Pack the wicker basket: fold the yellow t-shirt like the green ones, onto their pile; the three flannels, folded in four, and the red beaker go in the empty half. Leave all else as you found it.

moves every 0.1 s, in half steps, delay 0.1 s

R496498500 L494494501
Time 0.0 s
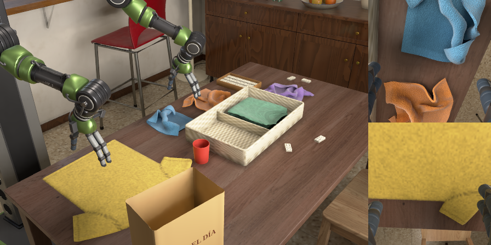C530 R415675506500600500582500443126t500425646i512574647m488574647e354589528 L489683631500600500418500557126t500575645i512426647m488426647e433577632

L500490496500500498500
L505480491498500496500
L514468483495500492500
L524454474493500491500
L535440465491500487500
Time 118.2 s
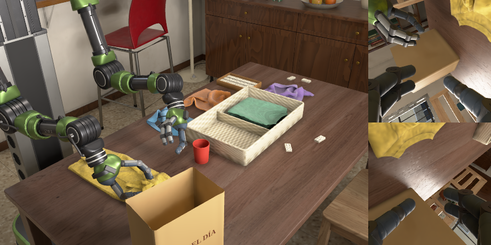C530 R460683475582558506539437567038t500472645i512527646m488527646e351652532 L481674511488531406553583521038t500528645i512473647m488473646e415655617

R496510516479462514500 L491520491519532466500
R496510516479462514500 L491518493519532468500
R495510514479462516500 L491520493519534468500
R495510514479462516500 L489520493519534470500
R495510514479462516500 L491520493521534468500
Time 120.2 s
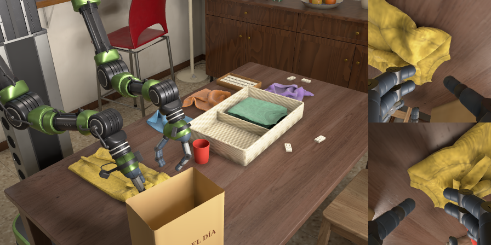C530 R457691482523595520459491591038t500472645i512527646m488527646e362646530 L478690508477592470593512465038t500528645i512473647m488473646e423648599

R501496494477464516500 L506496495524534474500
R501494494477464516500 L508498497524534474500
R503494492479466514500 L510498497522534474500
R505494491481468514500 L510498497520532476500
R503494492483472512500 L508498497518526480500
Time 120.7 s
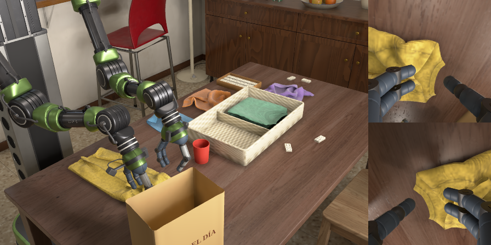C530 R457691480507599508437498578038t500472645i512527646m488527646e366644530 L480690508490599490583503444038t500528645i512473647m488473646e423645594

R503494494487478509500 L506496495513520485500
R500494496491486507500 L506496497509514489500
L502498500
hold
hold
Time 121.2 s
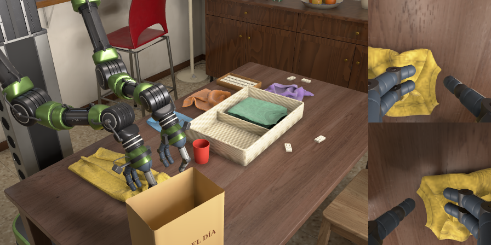C530 R458690479500600500426500568038t500472645i512527646m488527646e368643529 L482690507500600500574500433038t500528645i512473647m488473646e423644592

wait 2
R500504502 L498504502500498500500
R500512502 L498510504
R502522502502500500500 L497522506500496502500
R502530502 L497530508500494502500
R502538502502500502500 L497538508502492502500
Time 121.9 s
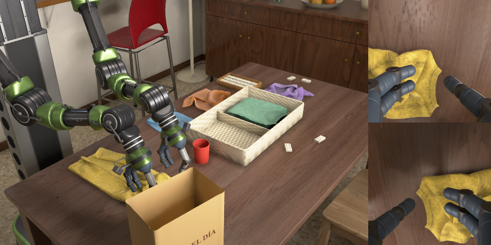C530 R458692479500600500426500568038t500472645i512527646m488527646e368643530 L482692507500600500574500433038t500528645i512473647m488473646e423644592

R502544504 L497544508502492502500
R502548504502498502500 L497546506502492502500
R500550504502498502500 L495548507500490502500
R498550502 L495548507500492502500
R498548502 L495548507500494502500
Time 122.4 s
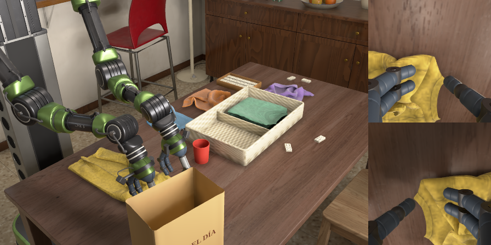C530 R459701479498600502426498567038t500472645i512527646m488527646e369642529 L482701509498600502578502438038t500528645i512473647m488473646e422644592

R498544502 L496546504
R498540502500500500500 L496540502
R496532502 L498530502
R496522502 L498522502
R496512502
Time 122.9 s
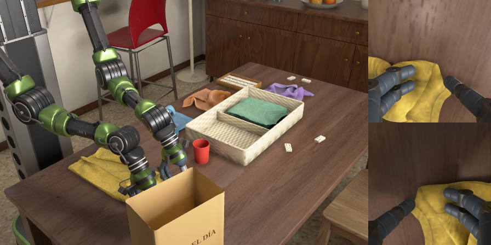C530 R459710479498600502426497567038t500472645i512527646m488527646e370642528 L481710509497600502580503440038t500528645i512473647m488473646e422644592

L498506502
hold
Ri500501501
Rm500500501
hold
Rt500504500i500496500m500496500 Lt500496500i500505500m500504500
Rm500495500
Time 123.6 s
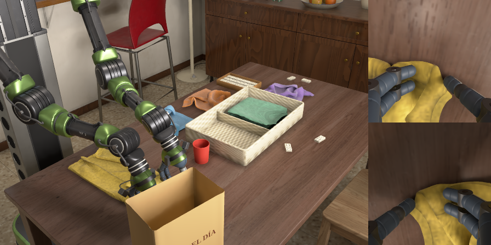C530 R459711479498600502426497567038t500472645i512526646m488527647e371641528 L481711509497600502580503440038t500528645i512473647m488473646e423644592

Rt500504500i500496500m500495500 Lt500496500i500505500m500504500
Rt500504500i500496500m500495500 Lt500496500i500505500m500504500
Rt500504500m500495500 Lt500496500i500505500m500504500
Rt500504500i500496500 Lt500496500i500505500
Rt500504500m500496500 Lt500496500i500505500m500504500
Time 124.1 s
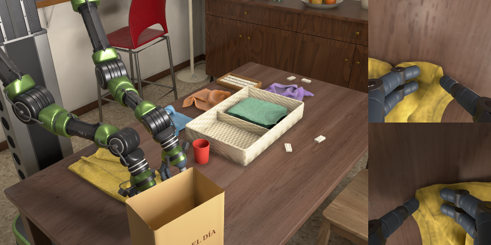C530 R459711479498600503426497567027t500478645i512522646m488521646e371641528 L481711510497600502580503440026t500522645i512479646m488478646e423644592

Rt500504500i500497500m500496500 Lt500496500i500504500
Rt500504501i500497501m500496501 Lt500496500i500504500m500503500
Rt500504501i500497501m500496501 Lt500496500i500504500m500503500
Rt500505500i500496501m500495500 Lt500496501i500504501m500503501
Rt500506500i500495500m500494500 Lt500496500i500504500
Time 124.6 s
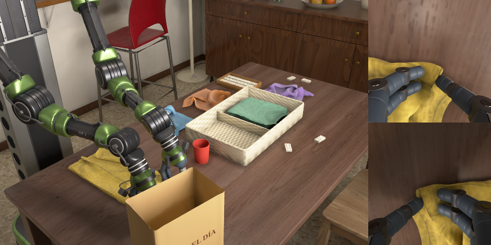C530 R459711479498600503426497567017t500483646i512518646m488517647e371641528 L481711509497600502580503440016t500516645i512485646m488482646e423644592

Rt500506500i500495500m500494500 Lt500495500i500505500m500504500
Rt500506500i500495500m500494500 Lt500494500i500506500m500505500
Rt500507500i500495500m500494500 Lm500505500
Rt500507499i500494500m500494499 Lt500494500i500506500m500505500
Rt500508499i500494500m500493499 Lt500494500i500506500m500505500
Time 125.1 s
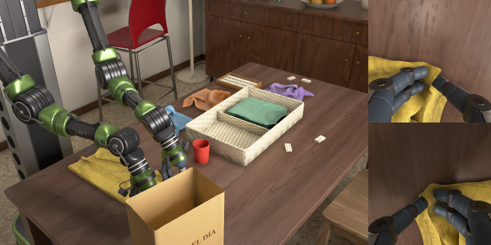C530 R459711479498600502426497567005t500490647i512513647m488512647e371641528 L481711509497600502580503440005t500510646i512490647m488486647e423644592

Rt500507499i500493499m500499499 Lt500493499i500506499m500505500
Rt500509496i500493497m500493497 Lt500497499i500502499m500506500
Rt500520489i500484493m500483493 Lm500507499
Rt500528481i500476488m500475488 Lt500496498i500503499m500502499
Rt500530479i500474487m500474487 Lt500484492i500512495m500510495
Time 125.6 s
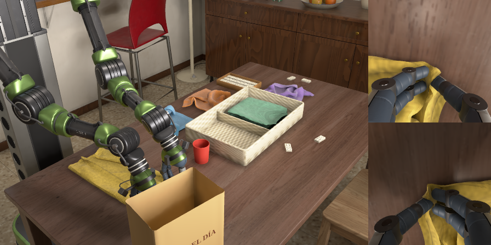C530 R459711479498600502426497567000t500496646i512511647m488509647e371641528 L481711509497600502580503440001t500508647i512491648m488490648e423644592

Lt500474485i500521490m500518491
Rm500475487 Lt500467478i500527485m500525487
Lm500524487
Li500526486
Lt500470479
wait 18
R502502498 L504502498
R505500493498500498500 L511498491500500498500
R511492489 L521490484498500496500
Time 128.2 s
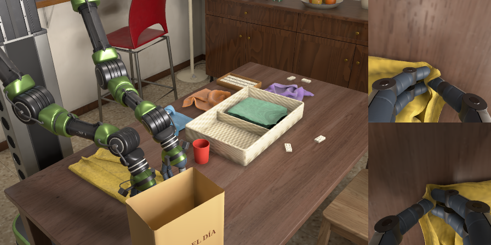C530 R459711479498600502426497567000t500497645i512510647m488508646e371641528 L481711509497600501580503440000t500505645i512492647m488491646e423644592

R513486487496500496500t500528480 L524482480497500494500
R509472491495500494500 L519470486495500492500
R502460498493500491500 L507460493493500493500t500470480
R492448505491500489500 L494448505491500491500
R485442511491500489500 L487442511491500489500
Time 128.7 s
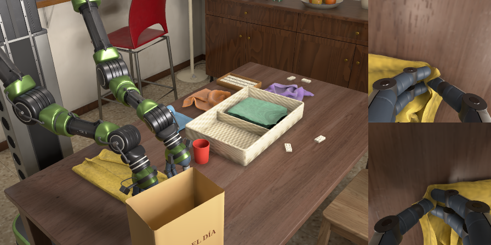C530 R461707477502600499426502567000t500498645i512510647m488507646e371641528 L485707506501600499580498440000t500505645i512493647m488491646e424643590

R479440516491500491500 L481440516491500489500
R478442518491500491500 L480442518491500491500
R474446521491500491500 L476446522491502491500
R472450523491500491500 L472450525493502491500
R466454527493500491500 L467454529493502491500
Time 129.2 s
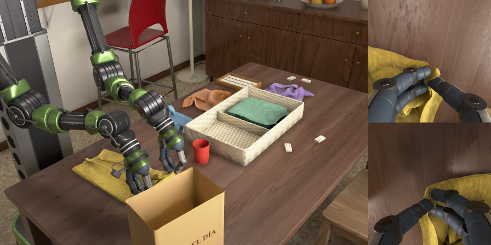C530 R458695480509599493426512566000t500498645i512510647m488507646e362647533 L482695509508599492579489440000t500505645i512493647m488491646e419648597

R463456532493500493500 L465456529493500491500
R461460532493500493500 L463460532493500493500
R461462534493500493500 L463462532493500493500
R459466534493500493500 L461466534493502493500
R459468534493500493500 L459468536493502493500
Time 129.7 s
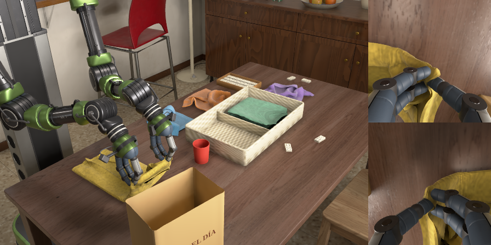C530 R450687486515598488427519566000t500498645i512510647m488507646e353652539 L475686515514598487578481440000t500505645i512493647m488491646e412653606

R457472536493500493500 L457472536493502493500
R455474536493502493500 L457474536493502493500
R455476538493502493500 L455476536495502492500
R455478538493500493500 L455478538495502492500
R453480539493500495500 L455480538495500492500
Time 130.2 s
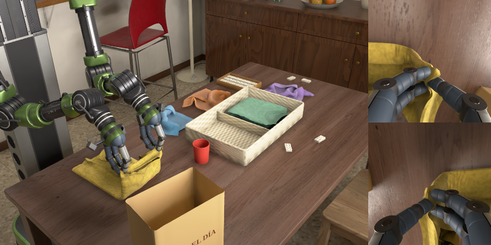C530 R442681494520596483429527565000t500498645i512510647m488507646e342656545 L466681522519596482575474440000t500505645i512493647m488491646e405657615

R453484539493500495500 L455484538493500493500
R453484539493500495500 L456484540493500493500
R453486539493500493500 L454486541495502492500
R452488541493500493500 L454490541495502492500
R452492541493500493500 L454492541495502492500
